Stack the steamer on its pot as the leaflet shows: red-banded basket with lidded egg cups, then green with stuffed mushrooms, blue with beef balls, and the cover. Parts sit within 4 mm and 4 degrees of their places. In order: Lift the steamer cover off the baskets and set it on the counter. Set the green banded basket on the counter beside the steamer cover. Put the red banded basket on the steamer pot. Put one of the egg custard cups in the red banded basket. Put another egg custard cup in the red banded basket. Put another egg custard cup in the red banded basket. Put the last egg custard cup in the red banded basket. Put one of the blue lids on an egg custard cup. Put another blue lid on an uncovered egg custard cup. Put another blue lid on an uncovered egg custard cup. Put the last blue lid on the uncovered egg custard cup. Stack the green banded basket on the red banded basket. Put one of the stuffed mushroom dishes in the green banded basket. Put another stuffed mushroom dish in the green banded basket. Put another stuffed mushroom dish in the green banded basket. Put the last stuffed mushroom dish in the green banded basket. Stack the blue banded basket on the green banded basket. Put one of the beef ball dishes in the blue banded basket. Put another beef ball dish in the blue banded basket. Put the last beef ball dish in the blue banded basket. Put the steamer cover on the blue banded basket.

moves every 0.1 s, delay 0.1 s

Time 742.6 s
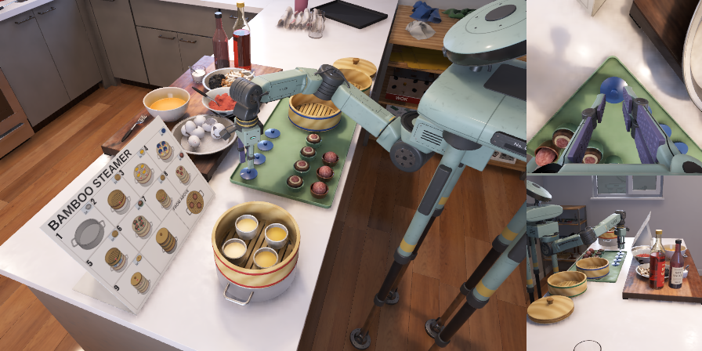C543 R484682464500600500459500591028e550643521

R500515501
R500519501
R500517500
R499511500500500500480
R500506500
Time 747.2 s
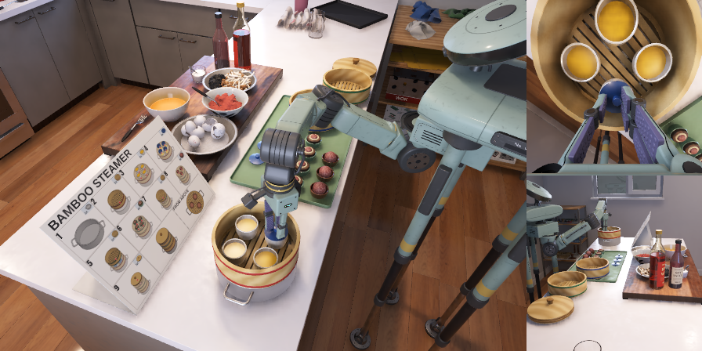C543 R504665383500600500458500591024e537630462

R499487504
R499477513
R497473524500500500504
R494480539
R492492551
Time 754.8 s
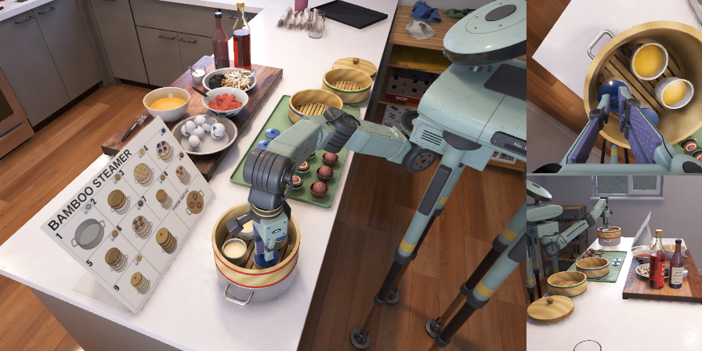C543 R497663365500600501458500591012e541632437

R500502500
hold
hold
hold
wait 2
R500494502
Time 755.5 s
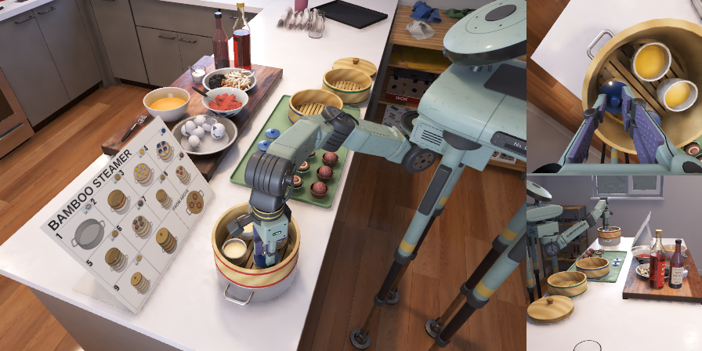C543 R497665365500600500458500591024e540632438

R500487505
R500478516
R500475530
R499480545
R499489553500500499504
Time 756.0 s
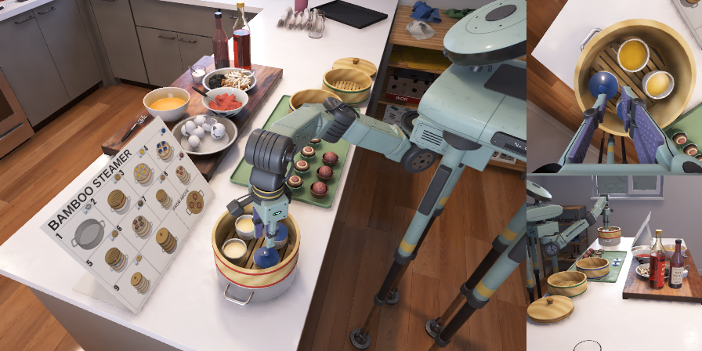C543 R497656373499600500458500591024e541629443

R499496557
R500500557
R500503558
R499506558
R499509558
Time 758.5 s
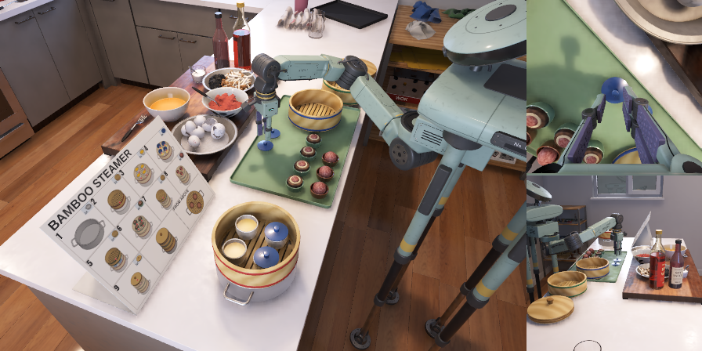C543 R498681501500600500459500591028e575645542

R500500501
hold
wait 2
R499504500
R499508500
R500515500e503502502
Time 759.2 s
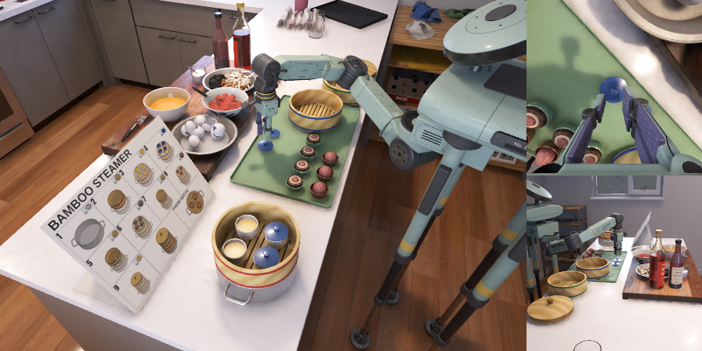C543 R498682502500600500459500591028e575646542

R500519500e506497502
R500517500e505497502
R500511501500500500480
R500506501
R500503500
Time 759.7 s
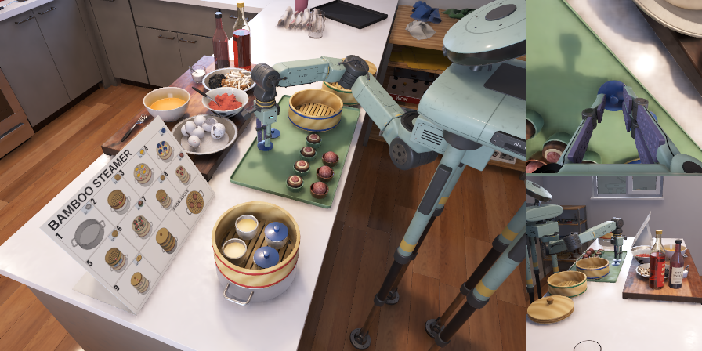C543 R498689502500600500459500591027e576645543

R500501500
hold
hold
R500499500500500500495
R500495500
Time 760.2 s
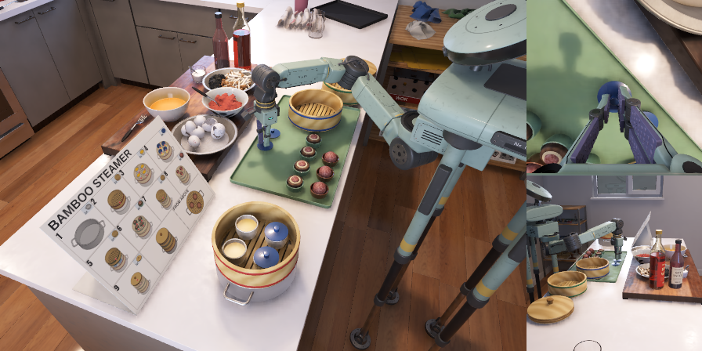C543 R498690502500600500459500591012e576646543

R500490500
R500487500
R500487500
R500491500
hold
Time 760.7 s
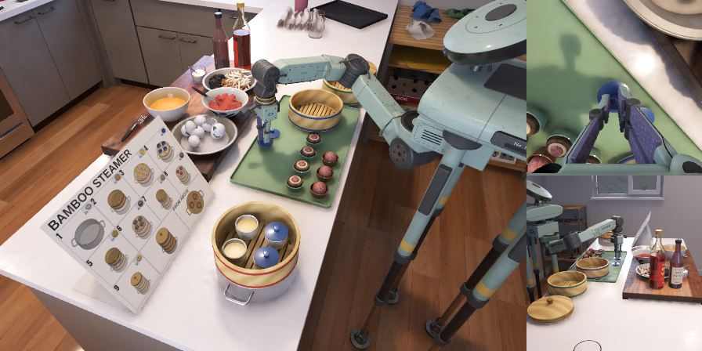C543 R498686502500600500459500591012e576644542

hold
hold
R499498493
R499495485
R497490472
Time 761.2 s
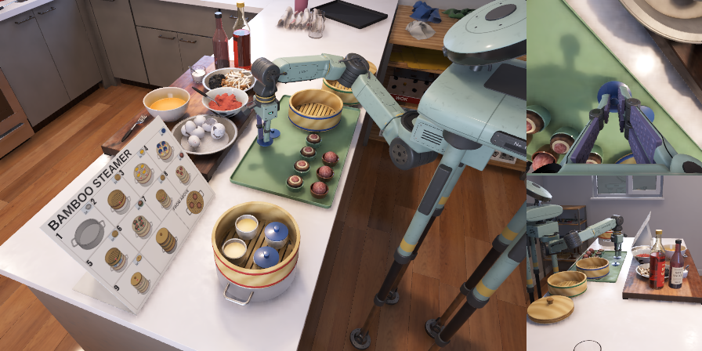C543 R498684500500600500459500591012e576643542

R496485460
R495481450
R495481447
R495480445
R495480445
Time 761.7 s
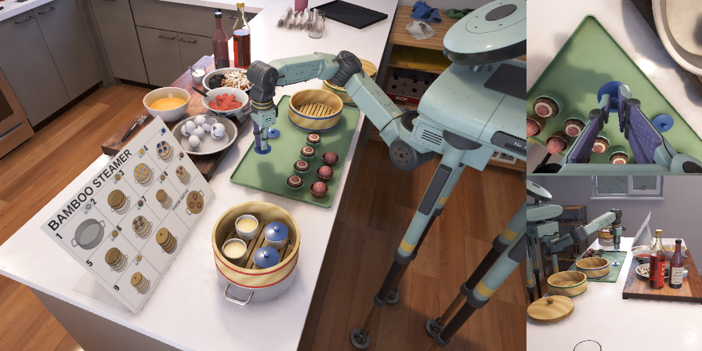C543 R495676478500600501459499591012e566637532

R494480445
R494480445
R495481446
R495480446499499501500
R495480444
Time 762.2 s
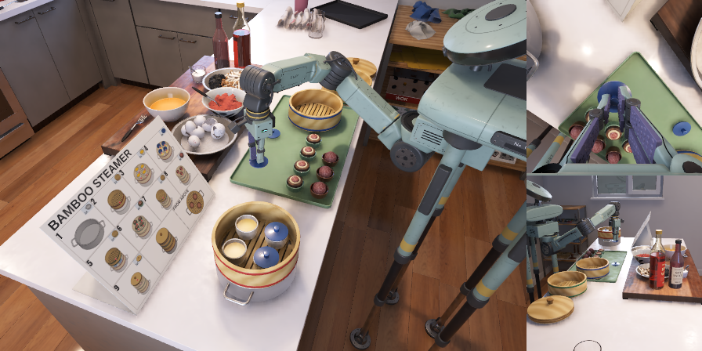C543 R492666449501600501459500591012e553629514

R495481446
R494480445
R494481445
R495482444
R495484444
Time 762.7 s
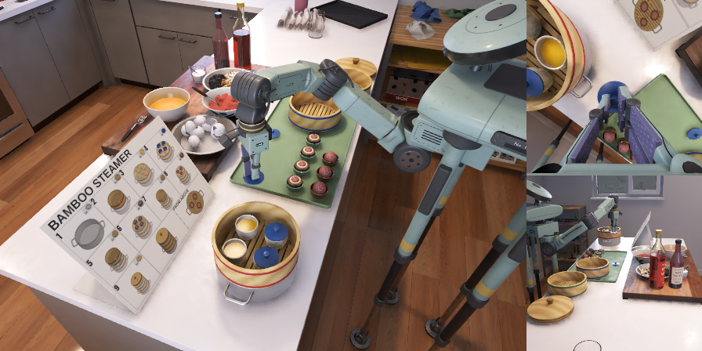C543 R489655421500600500458500591012e543625489

R494489444
R494495444
R495508453
R496520464
R497528480
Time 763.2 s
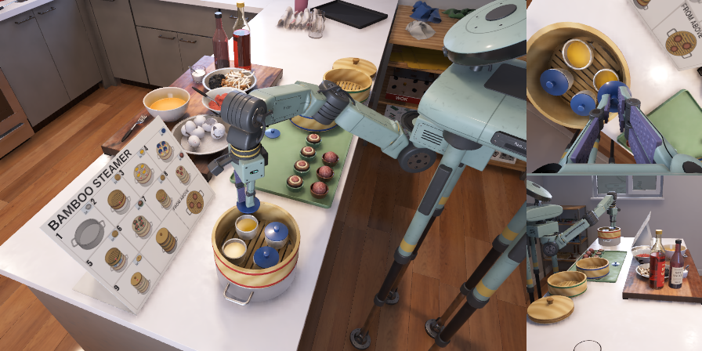C543 R486652396501600500458500591012e539626460

R499528490
R499521497
R499512500500500500512
R500506501
hold
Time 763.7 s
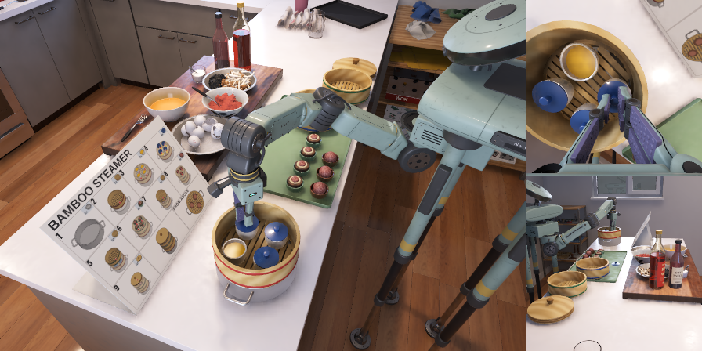C543 R485664390500600500458500591012e537630459

hold
hold
hold
hold
hold
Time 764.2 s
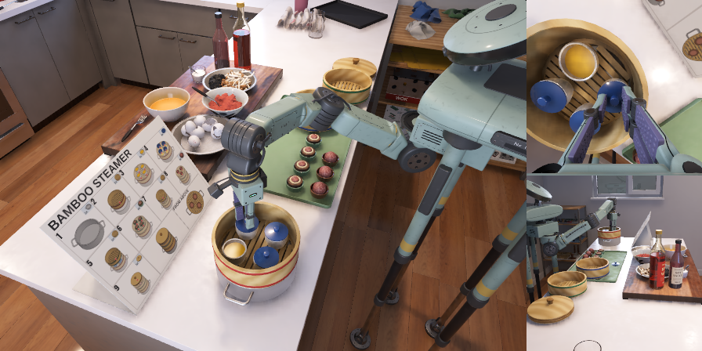C543 R485664390500600500458500591024e537630459

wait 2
R500494500
R500487502
R501484507
R502487516499500500504
R504492530499500501500
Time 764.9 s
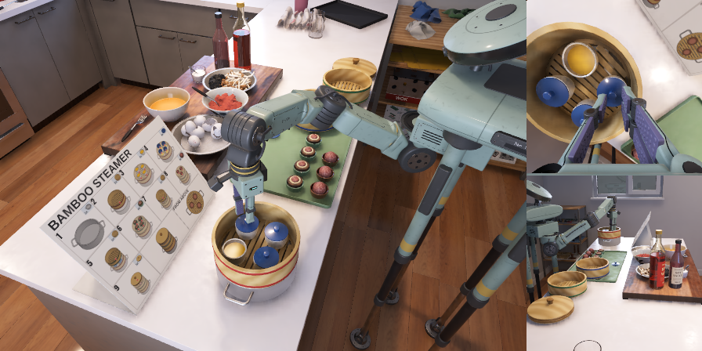C543 R485660392500600500458500591024e538629458

R506497542
R507502551500500501500e503501556
R507505555499500501500e503509560
R507508556499500501500e507510559
R508509557e513507557
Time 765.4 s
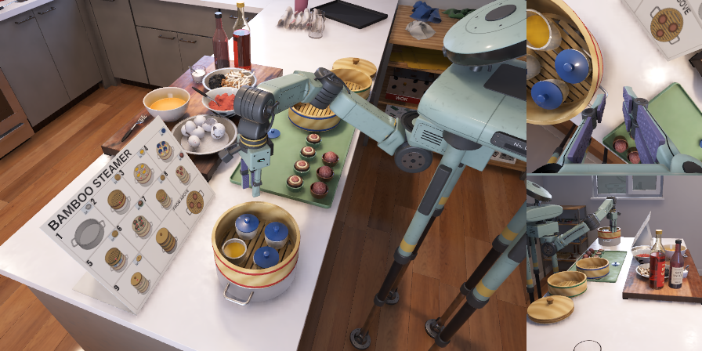C543 R489660416497600498458500591028e540628483

R508510556500500500500e516507553
R508512556499500501500
R508513557
R508512556500500501500
R507511555500500501500
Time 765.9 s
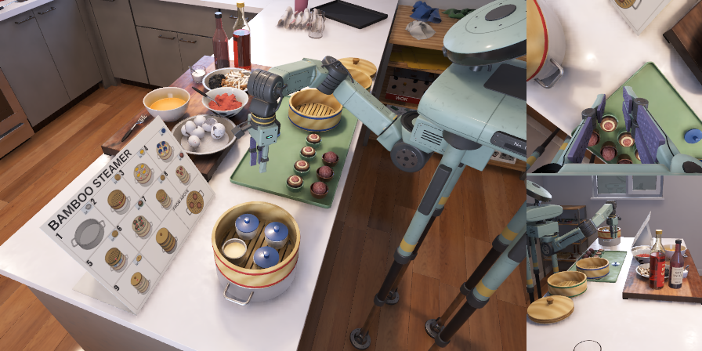C543 R494665444494600497458500591028e549632511

R507512557
R508512556499500500500
R508513556499500501500e533510536
R508512555
R508512556500501501500
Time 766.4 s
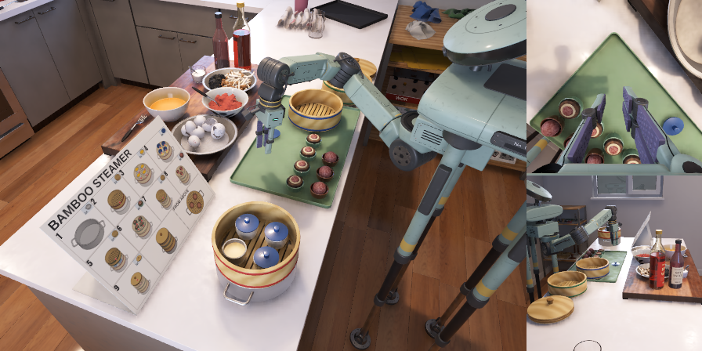C543 R498671473491600496458500591028e565638532

R508512557500500501500
R508512557500500501500
R507511555500500501500
R507511554500500501500
R507511552499500501500
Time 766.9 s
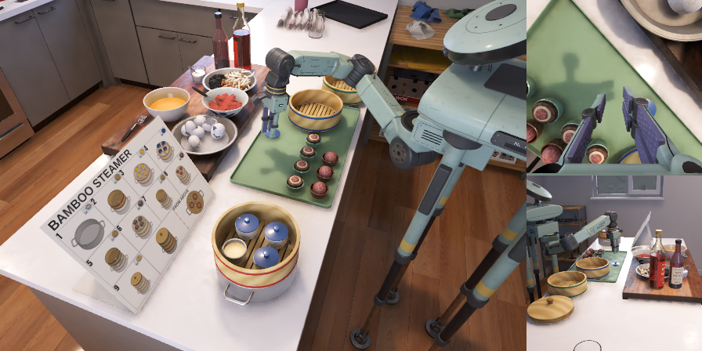C543 R503678502489599495458500591028e582646546

R507510546e528508512
R505507532500501501500
R503504519
R501502508
R500501505
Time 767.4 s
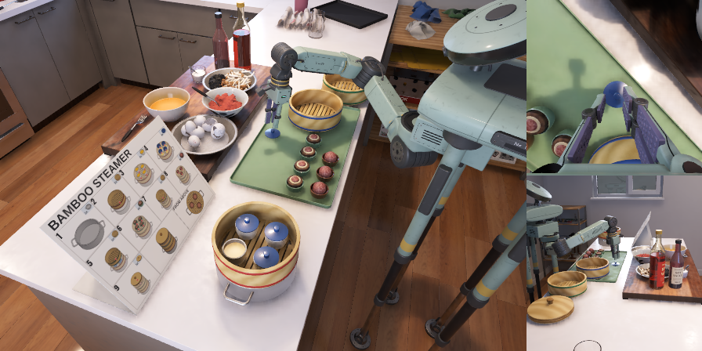C543 R506681520487599494459500591028e594650551

R500501503
hold
hold
hold
R500503501
R500508502
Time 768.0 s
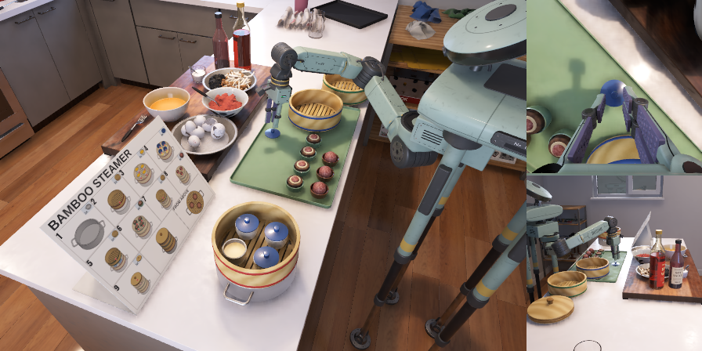C543 R506682521488599494459500591028e594651551

R500515502
R499518500
R500517500
R500512500500500500480
R500506500
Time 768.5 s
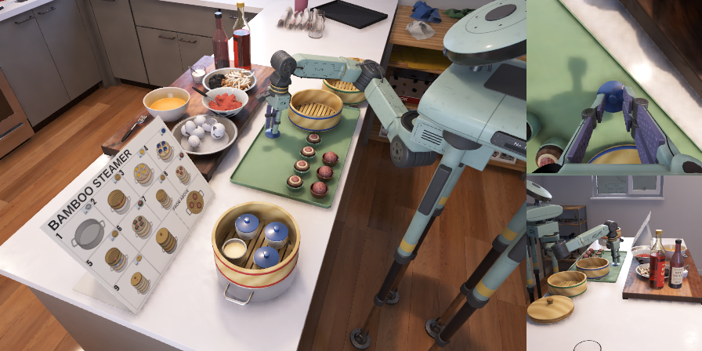C543 R505689521488599494459500591028e595654552

hold
R500501500
hold
hold
R500499500
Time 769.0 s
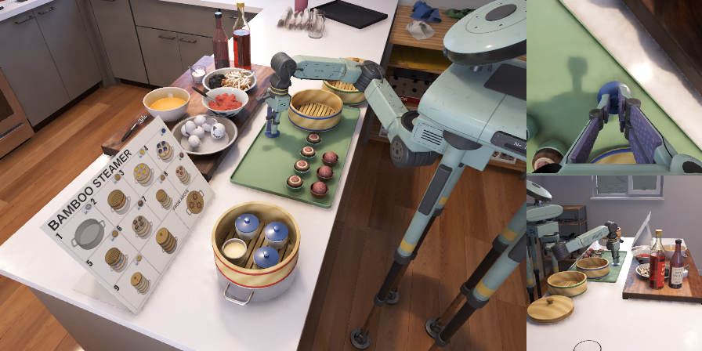C543 R505690521488599494459500591012e595655553

R500495500500499500495
R500490500
R500487500
R500487500
R500491500
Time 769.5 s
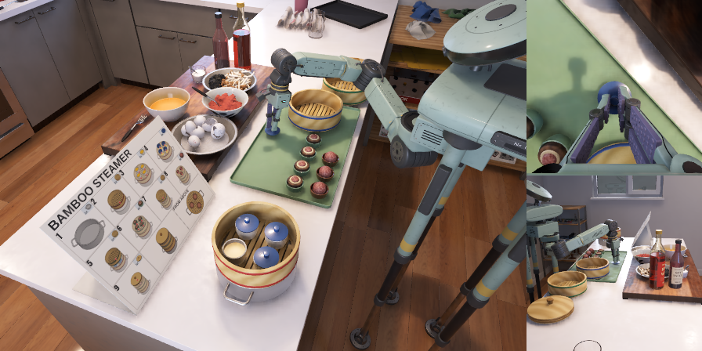C543 R505686521488599494458500591012e595653552

hold
hold
hold
R499499494
R497496485
R495492471
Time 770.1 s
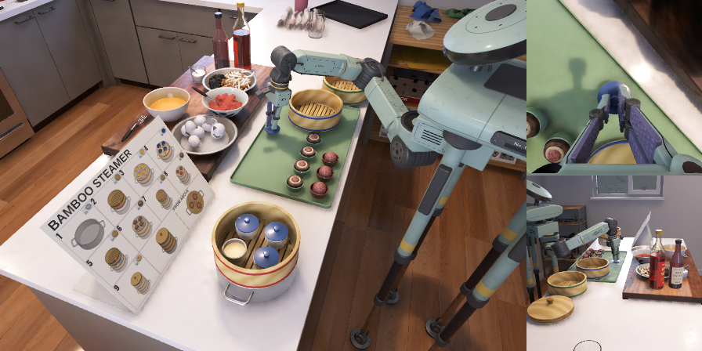C543 R505684520488599494458500591012e594652552

R494488460
R492486451
R491484446
R491484444
R491484445
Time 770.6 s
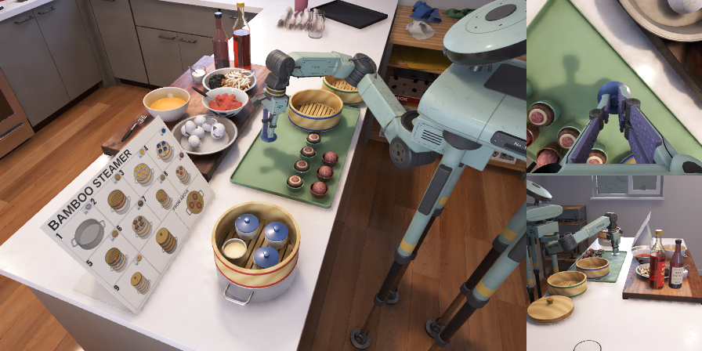C543 R501678497488599495458500591012e584645546

R491485446
R491485444
R491485445500500501500
R491484445
R491484446e469489466
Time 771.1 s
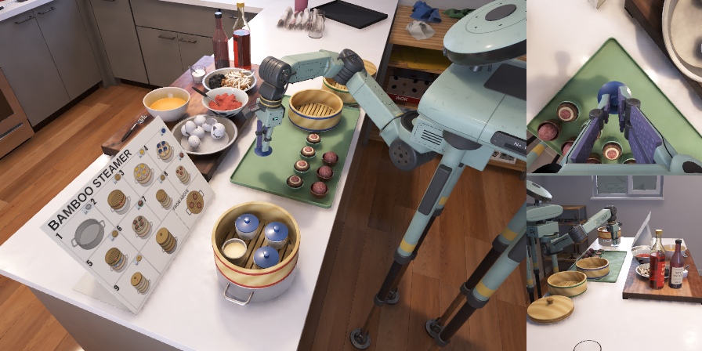C543 R496670468487599495458500591012e568636533

R491484446e464500464
R491485445e465501461
R491485444
R491484445
R491484445
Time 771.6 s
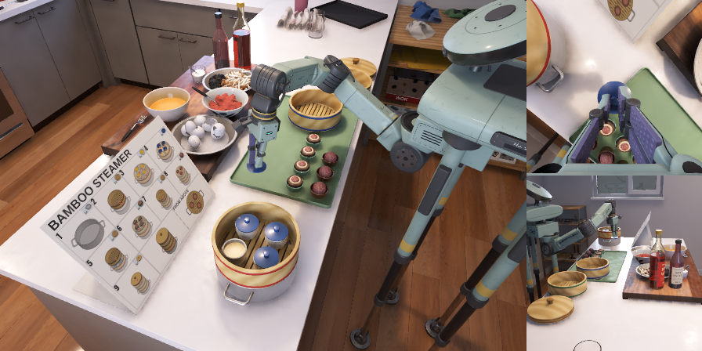C543 R491662440488599495458500591012e551632513

R491485445
R491486444
R491488444
R491490443
R490494443
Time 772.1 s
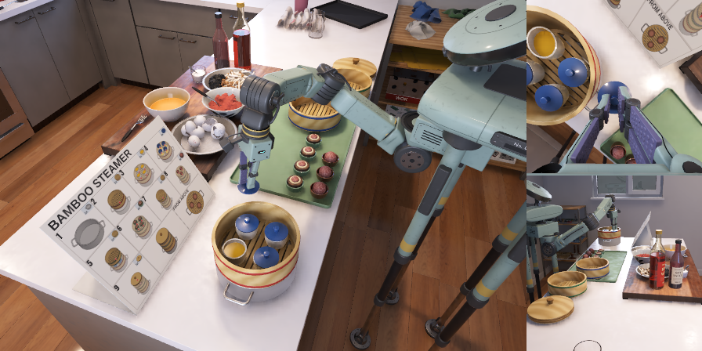C543 R486655411488599495458500591012e541627487

R490498442
R490500443
R490502444
R491508449
R492515458
